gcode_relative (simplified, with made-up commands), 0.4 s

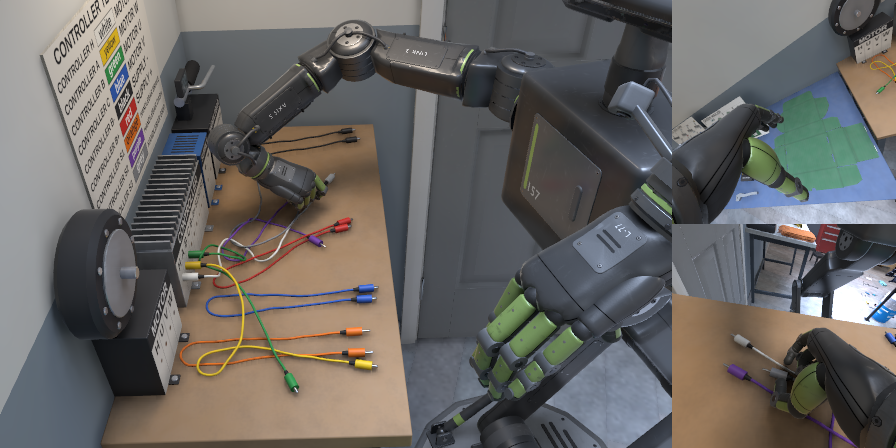R 387 -414 873, -21 -36 -91, -86 51 0, 12, tips 18 28 107, 18 65 108, 7 45 63, -10 43 56, -22 42 51. L 330 333 1232, 0 0 -100, -100 0 0, 96, tips 15 12 123, 21 -106 124, 4 -106 125, -13 -107 122, -28 -104 102. Base. Camera 579 612 1634, -19 -76 -63, -96 26 -2

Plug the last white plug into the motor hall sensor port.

T1 G91 G1 X0.0 Y-0.6 Z23.8 A0.0 B0.0 C0.0 S16.4
T1 M100 (thumb) 0.2 2.7 -0.4
T1 M100 (index) 0.1 -1.2 0.1
T1 M100 (middle) 0.0 -0.3 6.9
T1 M100 (ring) 0.1 -2.3 6.6
T1 M100 (little) -0.2 -0.8 4.7
